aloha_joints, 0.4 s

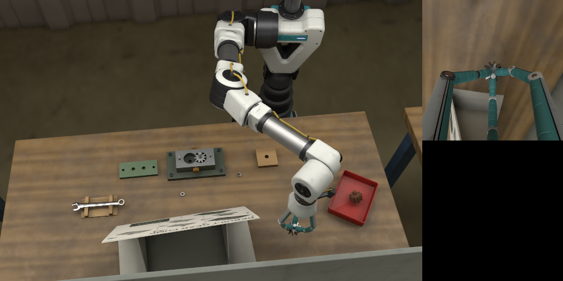R joints 117 6 -101 57 110 -93 59, 736 -1 108, 0 -1 -100, 99 -16 1, 6, tips 0 -8 198, 9 6 199, -8 5 199. Torso joints 246. Base. Camera 1268 -206 1423, -53 -4 -85, -4 100 -2
[2.043, 0.099, -1.770, 1.000, 1.926, -1.619, 1.032, 0.03, 0.000, -0.008, 0.198, 0.009, 0.006, 0.199, -0.008, 0.005, 0.199, 0.246, 0.000, 0.000, 0.000]

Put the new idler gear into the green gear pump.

[2.183, 0.394, -1.794, 1.558, 1.963, -1.597, 1.187, 0.09, 0.000, 0.009, 0.191, -0.014, -0.008, 0.187, 0.015, -0.008, 0.187, 0.247, 0.000, 0.000, 0.000]
